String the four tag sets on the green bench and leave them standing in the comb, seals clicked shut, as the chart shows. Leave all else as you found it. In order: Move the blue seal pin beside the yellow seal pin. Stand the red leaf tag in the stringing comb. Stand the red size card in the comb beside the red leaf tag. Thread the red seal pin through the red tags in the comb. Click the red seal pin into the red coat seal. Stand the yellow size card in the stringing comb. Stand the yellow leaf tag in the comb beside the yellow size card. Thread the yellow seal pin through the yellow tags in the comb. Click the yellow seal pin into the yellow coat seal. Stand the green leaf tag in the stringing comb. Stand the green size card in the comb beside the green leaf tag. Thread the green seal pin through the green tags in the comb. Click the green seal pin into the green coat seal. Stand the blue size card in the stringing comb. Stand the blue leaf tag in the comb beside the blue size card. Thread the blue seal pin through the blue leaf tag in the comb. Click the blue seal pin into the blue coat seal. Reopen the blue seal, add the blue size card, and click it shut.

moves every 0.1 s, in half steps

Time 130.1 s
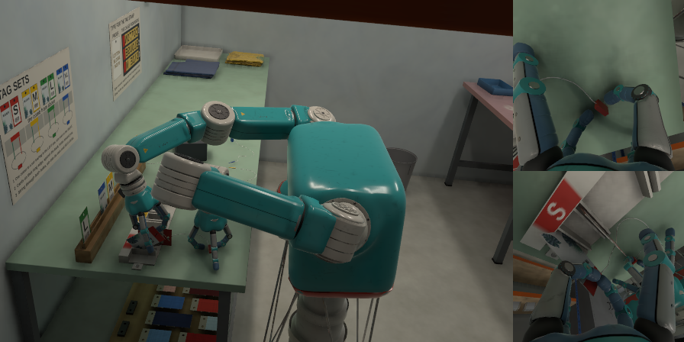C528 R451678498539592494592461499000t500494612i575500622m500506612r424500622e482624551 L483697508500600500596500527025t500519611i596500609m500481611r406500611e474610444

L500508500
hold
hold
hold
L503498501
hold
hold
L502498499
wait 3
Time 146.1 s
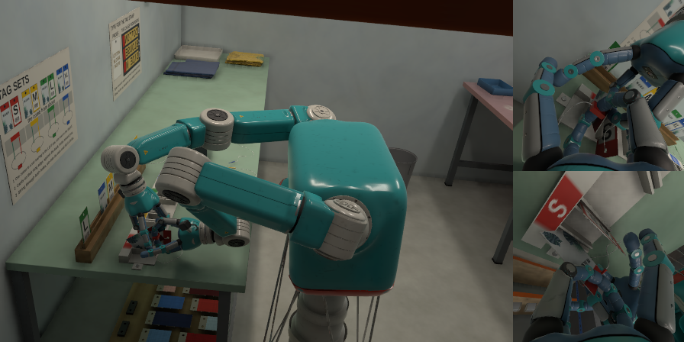C528 R451678497539592495592461498000t500497610i575500622m500504611r426500622e482628550 L448680493402520502480402505000t500507609i576500622m500493610r424500621e474613454

R505498507t500508493m500484487
R504498509t500507494m500486488 Lm500522479r501500500
R502498510t500507495m500487490
R501496508t500506495m500488490
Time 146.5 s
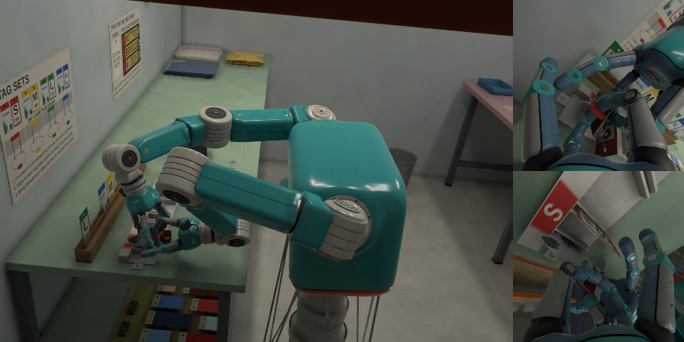C528 R451678499539592495592461499000t500497610i575500622m500504612r425500622e481627553 L448680493402520502480402505000t500507609i576500622m500493610r425500622e474613455

Rt500506496m500489491
R501496502m500489491
Rt500504498i498500501m500491494r502500501
Rt500500499i501500500m500496497r499500500
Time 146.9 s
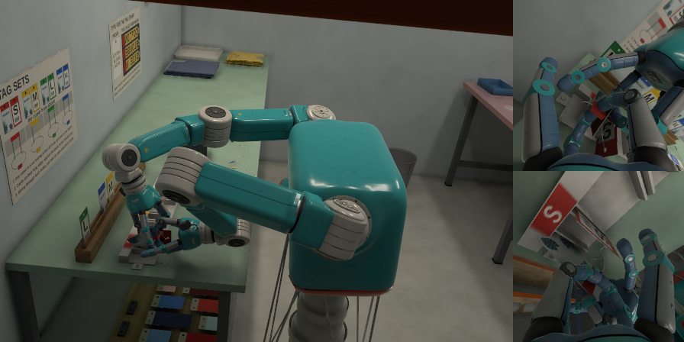C528 R451678499539592495592461499000t500496611i575500622m500505612r426500622e480627554 L448680493402520502480402505000t500507609i576500622m500493610r425500622e474613455

Ri505500498m500497497r495500498
Ri508500496r492500496
Rt500501499i508500496r492500496
Ri506500496r493500496
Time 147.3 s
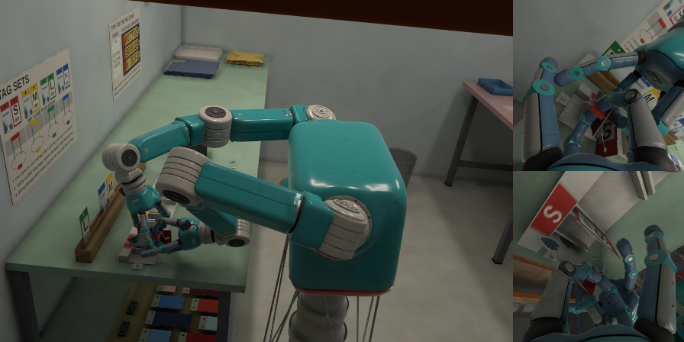C528 R451678499539592495592461499000t500495610i582500619m500505612r418500619e480627554 L448680493402520502480402505000t500507609i576500622m500493610r425500622e474613455

R500494500494506500500i504500497
R500492504483518501500i503500498
R500488511477524501500t500500499i503500498m500498497r497500498e481508588
R503486516477524501500t500495500i506500496m500503498r493500496e483512588
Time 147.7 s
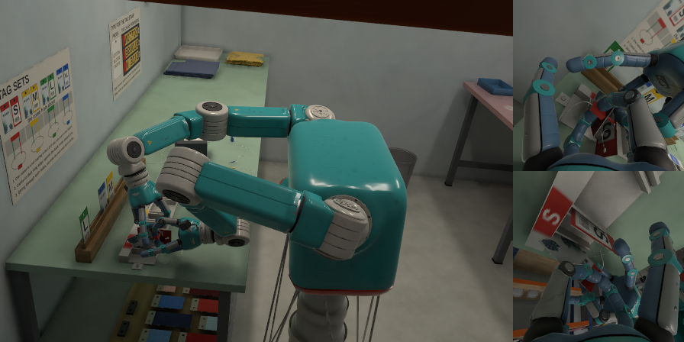C528 R451676500537590478592461492000t500495610i586500616m500505611r415500617e478628565 L448680493402520502480402505000t500507609i576500622m500493610r425500622e474613455

R504488514483516501500t500491501i509500493m500508500r490500493
R503492507494508500500t500490501i510500493m500509500r491500493
R503494501t500494501r495500495
R502496499500500500500
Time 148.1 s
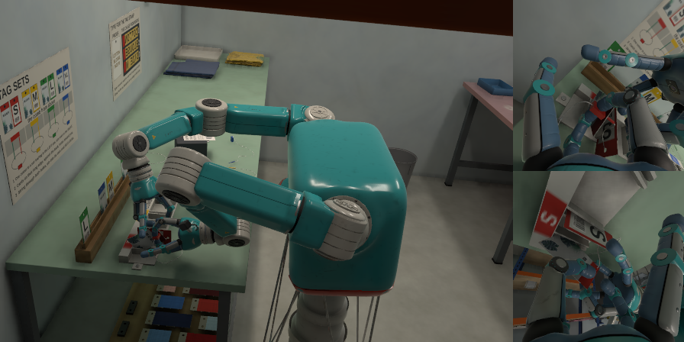C528 R451675501535589472591461489015t500485611i596500608m500514611r407500612e477628574 L448680493402520502480402505000t500507609i576500622m500493610r425500622e474613455

Rr498500498
Rt500501500m500500501r498500498
Rm500499500r498500498
R503498501r498500498
Rt500501500r498500498
hold
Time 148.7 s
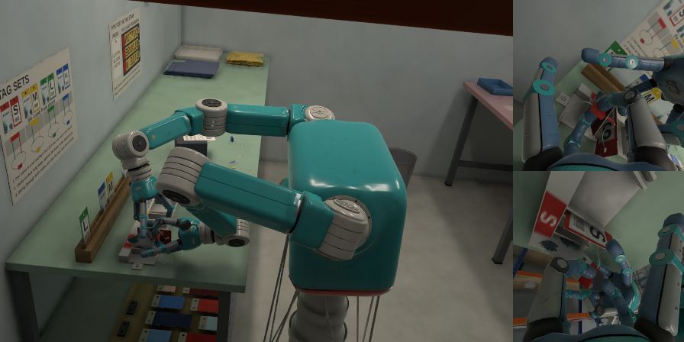C528 R451675502535589471591460489014t500486611i597500608m500514611r409500613e477629574 L448680493402520502480402505000t500507609i576500622m500493610r425500622e474613455

R503502497
R504508494r496500497
R505512491
R505512491
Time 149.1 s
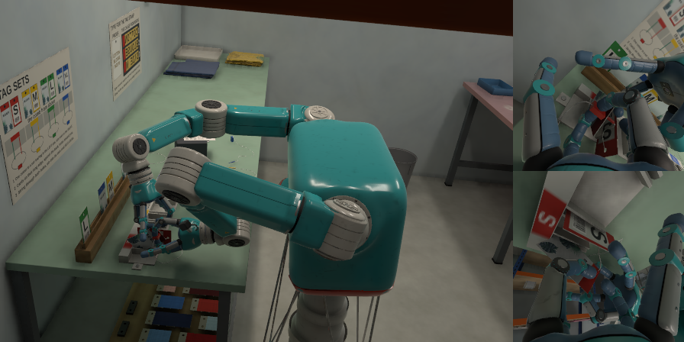C528 R451677501535589472591460489013t500487611i597500608m500514611r409500613e477630573 L448680493402520502480402505000t500507609i576500622m500493610r425500622e474613455

R506512493r497500497
R507510495r497500497
R506506498r497500497
Rr498500498
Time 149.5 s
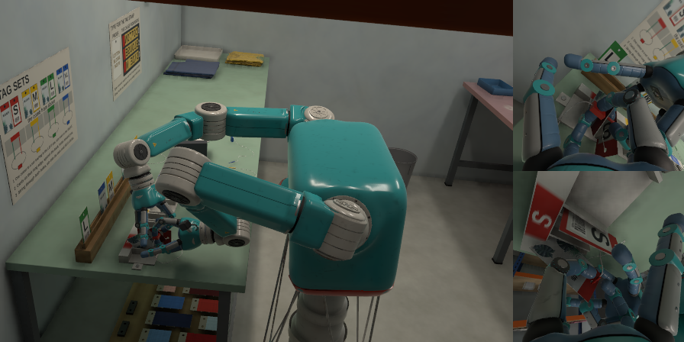C528 R452680499536589472591460489013t500487611i597500608m500514611r407500612e477631573 L448680493402520502480402505000t500507609i576500622m500493610r425500622e474613455

hold
Rt500504500m500496500r497500497
Rt500505500m500495500
Rm500495500r496500496
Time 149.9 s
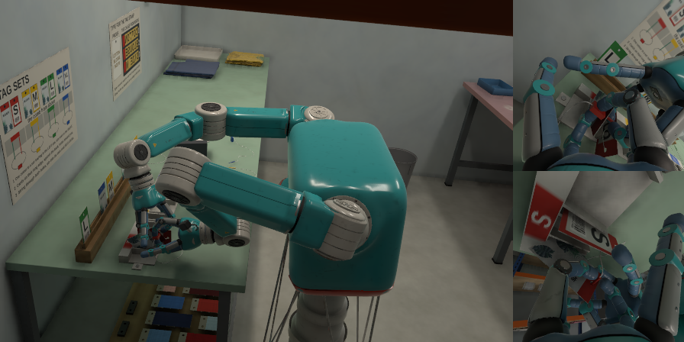C528 R452680499535589472591460489008t500490611i597500608m500511611r408500612e477631573 L448680493402520502480402505000t500507609i576500622m500493610r425500622e474613455

Rt500505500m500495500
Rt500505500m500495500
Rt500503500m500497500
Rt500501498i499500501m500496497
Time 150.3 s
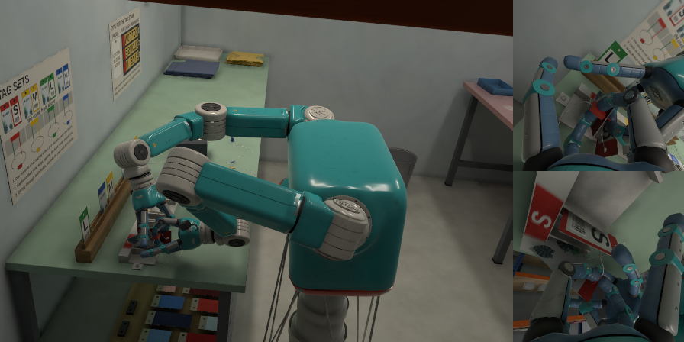C528 R452680499535589472591460489001t500494612i597500608m500508613r408500612e477631573 L448680493402520502480402505000t500507609i576500622m500493610r425500622e474613455

Rt500503496i497500502m500493493r498500499
Rt500505495i494500505m500491492r502500501
Rm500491494r504500503
R502498499502498499500i495500504r505500504
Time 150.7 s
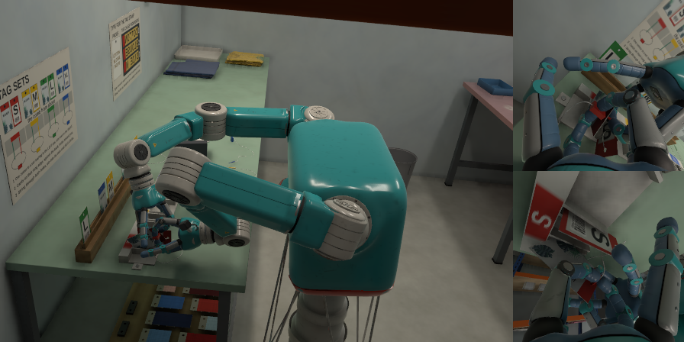C528 R452680499536589472591460489000t500494610i591500613m500506610r410500614e477631573 L448680493402520502480402505000t500507609i576500622m500493610r425500622e474613455

R500494500513494499500i495500504r506500504
R500492500521492498500i495500504r506500504
R501494497516494497500i494500504 L502496499
R500496500r505500503
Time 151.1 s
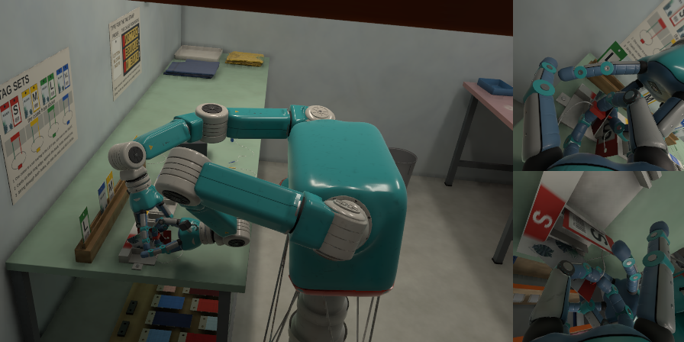C528 R452679499538591483591460489000t500494610i585500617m500506610r416500618e478629565 L448680493402520502480402505000t500507609i576500622m500493610r425500622e474613455

R501496502
Ri497500502r504500502
Ri496500502r503500502
hold
